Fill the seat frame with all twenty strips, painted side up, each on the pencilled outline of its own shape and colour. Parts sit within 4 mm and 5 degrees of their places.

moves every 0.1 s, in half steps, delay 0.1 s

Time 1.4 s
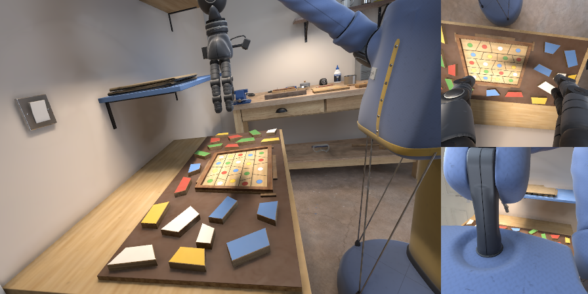C519 R503522424501600500485500401152t500408677i515590678m485590678e558416519

R502498498
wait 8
Rt500501500i500499500m500499500
R504498502t500509500i500491500m500491500
R507500512t500512500i500488500m500488500
R514502535t500511499i500489499m500489499
R523504557t500508499i500490499m500490499
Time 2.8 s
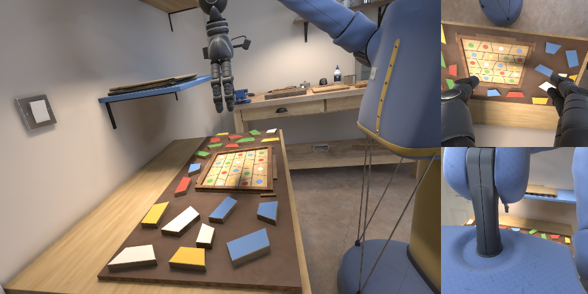C519 R505523429500600500485500401134t500421677i515577678m485577678e558416524

R531506584t500507500i500489500m500489500e515498585
R538508602t500506500i500488500m500488500e522498602
R541508613t500506500i500488500m500488500e527502610
R541510615t500507500i500488500m500488500e531506610
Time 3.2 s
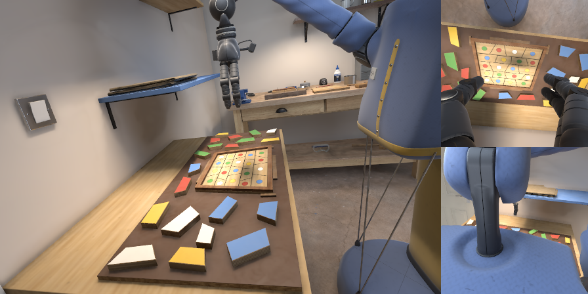C519 R512525451500600499485499401111t500429677i515563678m485563678e563415545

R541510613t500508500i500488500m500488500e536508608
R541508611t500508500i500488500m500488500e540510605
R541508613t500509500i500488498m500488498e546512603
R541510615t500509500i500488493m500488493e550512601
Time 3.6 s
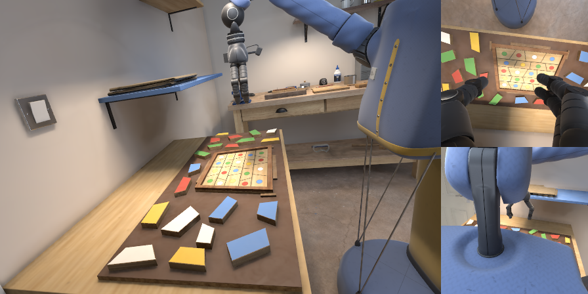C519 R521527476500600499485499401087t500439677i515548677m485548677e572417569

R541510613502500500500t500510500i500488488m500488488e554514599
R541508613t500510500i500488485m500488485e558518598
R541510613t500510498i500496492m500496492e562522594
R539508615t500512491i500497494m500497494e569524592
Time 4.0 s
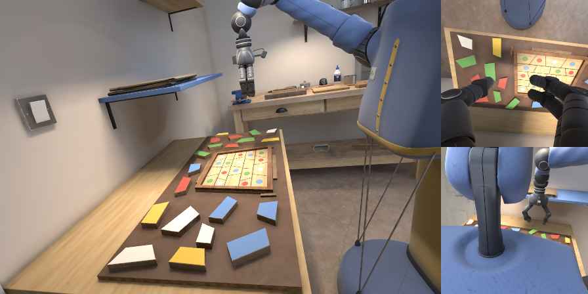C519 R528529498499600499485499401063t500450676i515535663m485535663e586421591

R541508615t500512485e571528590
R541508613t500511488i500500499m500500499e573532587
R539508611t500507498i500496498m500496498e575532581
R538508604t500497504i500500499m500500499e576532573
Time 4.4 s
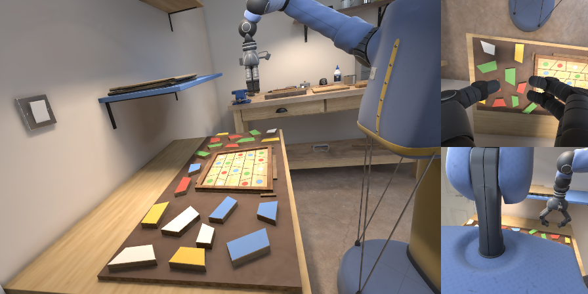C519 R537532523499600499485499401048t500464663i515534661m485534661e603427610

R533506588t500499499e573508548
R524504566t500502495i500500499m500500499e560496530
R514500537t500506496i500496499m500496499e537498518
R507500518t500501496i500500501m500500501
